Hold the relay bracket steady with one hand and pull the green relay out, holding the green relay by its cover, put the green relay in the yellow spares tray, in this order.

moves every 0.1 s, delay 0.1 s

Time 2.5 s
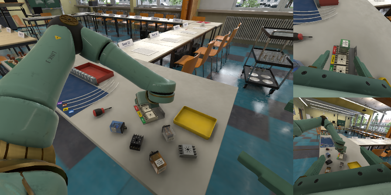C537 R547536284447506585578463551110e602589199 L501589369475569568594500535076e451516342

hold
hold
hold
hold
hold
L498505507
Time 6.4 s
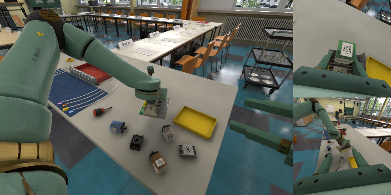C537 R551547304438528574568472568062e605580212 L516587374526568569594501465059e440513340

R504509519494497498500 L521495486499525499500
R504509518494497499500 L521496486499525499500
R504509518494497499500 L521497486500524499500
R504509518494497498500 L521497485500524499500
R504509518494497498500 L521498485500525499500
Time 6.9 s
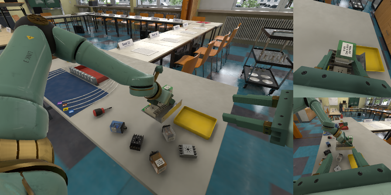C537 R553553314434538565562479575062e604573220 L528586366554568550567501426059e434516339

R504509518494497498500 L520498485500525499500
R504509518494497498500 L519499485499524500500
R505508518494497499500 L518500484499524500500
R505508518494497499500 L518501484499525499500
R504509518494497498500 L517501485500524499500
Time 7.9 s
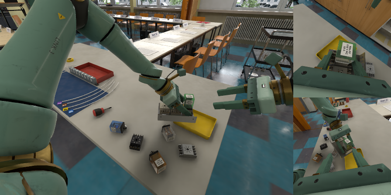C537 R557564334430555546551494586062e597558239 L547587351573567488483501401059e460499335

R503508516495498499500 L509501489500520500500e510515507
R503506512496498499500 L507501491500516500500e507514506
R501503509 L504500493500512500500e505510504
R501502505499500499500 L502499496500507500500e503507503
R500500501499500499500
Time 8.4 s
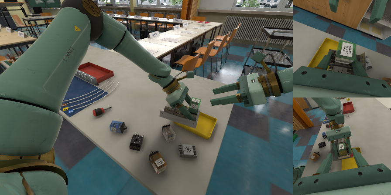C537 R559568341429560538547500588062e586546250 L551589346565568465453500412059e466507338

hold
hold
hold
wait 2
R500498499 L499498498
hold
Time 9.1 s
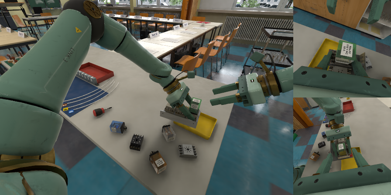C537 R559568342429560537547500588062e586546250 L551589346565568465453500412059e465507338

R499498498
hold
hold
R496506500
R491512501
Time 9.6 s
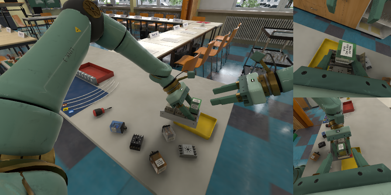C537 R559567341430560537547500588062e586546250 L551589345565568465453500412059e465507338

R486517503500499500500
R483520505
R482518507
R484514507
R488510505
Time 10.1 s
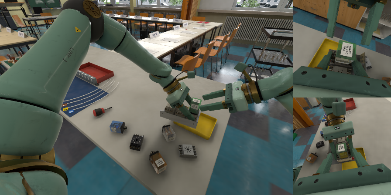C537 R552577344429560536546500589062e582551252 L551589345565568465453500412059e465507338

R491507503
R495503502
hold
hold
hold
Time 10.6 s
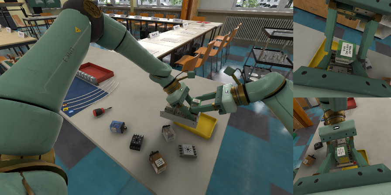C537 R548580346429560537546500589062e579552253 L551589345565568465453500412059e465507338

R498500500500500500482
R496501501500500500460
R497501501501500500460
R498500500501500500490
R499500500500500500490
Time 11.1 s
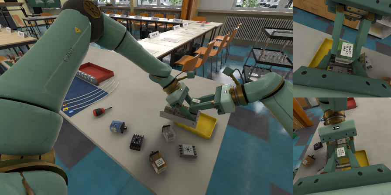C537 R547581346429560537546500589034e578552254 L551589346565568466453501412059e465507338

R498499500500500500490
R498497500
R498495500
R498493499
R498492499
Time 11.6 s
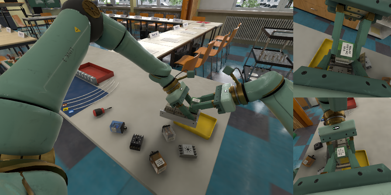C537 R547580346429561537546500589034e578551254 L551588346565567465453500412059e465507338

R498490500
R498488500
R498486499
R498483499
R497480499 L499507499501500502500
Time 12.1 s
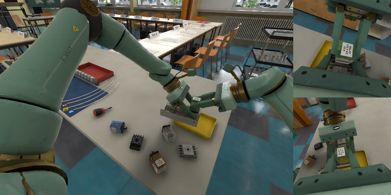C537 R547578346430562536546500589034e578550254 L551587346566566465452501412059e464507338

R497478499
R498482499
hold
hold
hold
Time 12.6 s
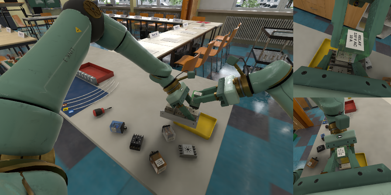C537 R547572346429560537546500589034e578548254 L551589346565568465452501412059e465507338

R509497494502499499500 L499498499
R519495489504499497500 L499498499500499500500
R520496489510497493500 L497498502500494500500
R516497491515494488500 L494497505500488501500
R511498494517493485500e516511487 L490496509500482501500
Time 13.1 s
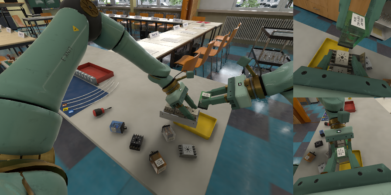C537 R554571343433561541542486590034e585550250 L550589347567568470459500409059e464507338

R507499496517492485500 L488496511501478501500
R503501499517492484500 L487496512501477501500
R499502501516492483500 L486496512500476500500
R496504502515492483500 L485495513500476500500
R494505503514492483500 L483495514500476501500
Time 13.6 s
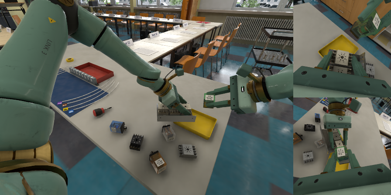C537 R556572343445566552517448584034e592554244 L544587353574567501501501400059e453503337

R493506503513492482500 L483496514500476501500e471512502
R493507503512491481500 L483497513500476501500e469522505
R492508504511491481500 L480498513500476501500e475519503
R492509504510491481500 L481497514500476500500
R493509504510490480500 L481496514500475500500
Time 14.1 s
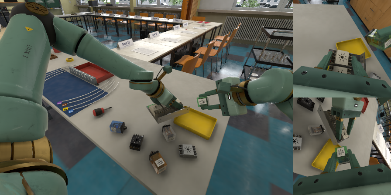C537 R552576345461570560478430567034e593555243 L533585362564568536549500413059e436511337

R494510504509490479500 L480497515500475501500
R495511503508490479500 L480498514501476501500
R496512502506490480500 L480499514501476501500
R498512502505489480500 L479499514500475501500
R499512502505489479500 L479500513500475500500
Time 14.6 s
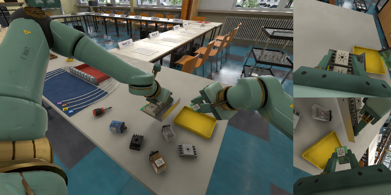C537 R550583347476573564438438548034e591552245 L521585370540568561584501445059e436511338

R500513501504489479500 L479501512500475500500
R501514501502488479500 L479501513500475501500
R503514501501488479500 L479502512500475501500
R505514500501488479500 L479504511501475501500
R506513500500488479500 L480506510501475500500
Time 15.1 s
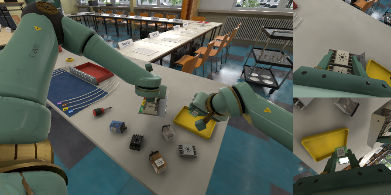C537 R551590348491577564411464530034e589549247 L510586376511568572599500485059e443509338

R507514500498487480500 L481508510500475500500
R508512500498488482500 L481511509500476501500
R507511499498490485500 L482514507500477501500
R507510499498494490500 L485519506500480500500
R507508499499497495500 L488522504500485500500
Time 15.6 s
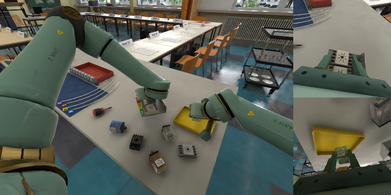C537 R555598348504580560400498509034e586545250 L499594381475568569594501533059e456513341

R504505500 L492522502500492500500
L497517500
R499498499500500500500 L499509499
hold
hold
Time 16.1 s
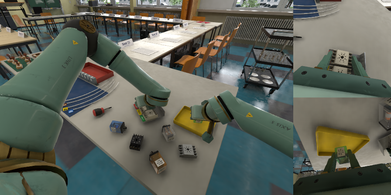C537 R556600348505580560400500508034e586545250 L497603382470568567592501540059e459518342

hold
R500505500e498507500 L500501500
R501510501e497511500 L500503500500500499500
R501513501 L501505499
R501514502 L501505499
R501512501 L500504500
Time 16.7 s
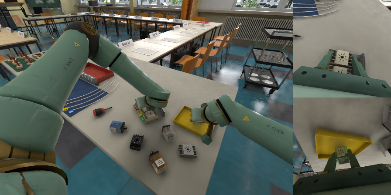C537 R557605349504580560400500508034e584550251 L497605382471568567592500540059e460520343

R501508500 L500503499
R500504500
hold
hold
R500500500500500500500 L500499500
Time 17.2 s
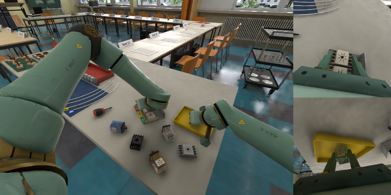C537 R557607350505580560400500507034e584551251 L498606383471568567592500540059e461520343

hold
hold
hold
R500499499
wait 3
R500499500500500500516 L500499499500500500517
hold
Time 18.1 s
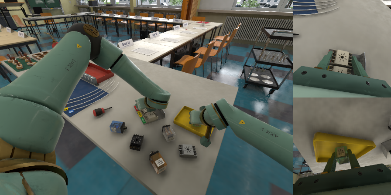C537 R557607350505580560400500507034e584551251 L497606383471568567592500540059e460520343

hold
hold
hold
R499495497 L500495497
R499487493 L502486493
R499475488 L505476489
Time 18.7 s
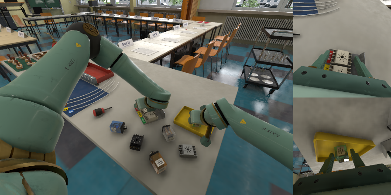C537 R557606349505580560400500508050e584550250 L498604381471568567592500540076e460519343

R498465484 L507467484
R498462484 L507465483
R498466486 L506468485
R498473489 L505475488
R498480492 L504482491
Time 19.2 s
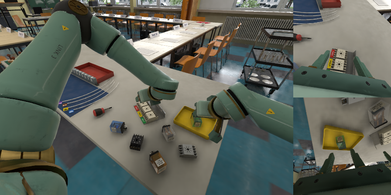C537 R556587341505580560400500508050e592537246 L501587373471568567592500540076e459507339

R499487495 L502489495
hold
hold
R500500500 L500499500
hold
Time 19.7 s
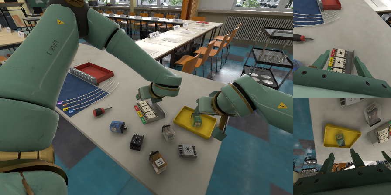C537 R556584340505580560400500508050e593535245 L502584372471568567592500540076e460505338

hold
hold
hold
hold
hold
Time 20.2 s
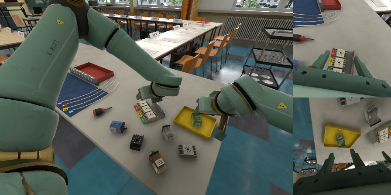C537 R556584340505580560400500508050e593535245 L502584372471568567592500540076e460505338

hold
hold
hold
hold
hold
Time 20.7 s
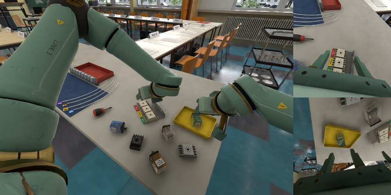C537 R556584340505580560400500508050e593535245 L502584372471568567592500540076e460505338

done
